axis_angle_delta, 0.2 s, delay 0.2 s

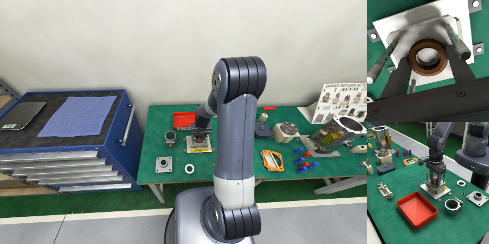R 459 30 74, 0 0 -100, 0 -100 0, 51. Base. Head -3 50. Camera 18 149 753, 64 -3 -77, -5 -100 0

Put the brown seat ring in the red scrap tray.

position: 0.0 0.1 1.6; rotation: 0.67 0.52 -0.53 0.1; gripper: 4.2
base: 0.0 0.0 0.0
head: 0.1 -0.1
